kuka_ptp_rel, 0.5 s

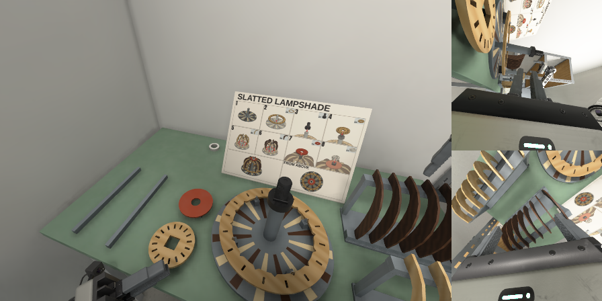R joints 137 85 -118 113 -79 105 -105, 339 -400 271, 0 0 -100, 72 70 0, 110. L joints 7 73 -76 118 36 49 -97, 258 137 98, 49 -86 14, -8 12 99, 16. Torso joints 420. Base. Head 2 38. Camera 126 4 505, 78 3 -62, 4 -100 0

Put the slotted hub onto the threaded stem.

L: PTP_REL {A1 -19.65, A2 -8.22, A3 6.06, A4 2.73, A5 37.09, A6 9.26, A7 -38.81}
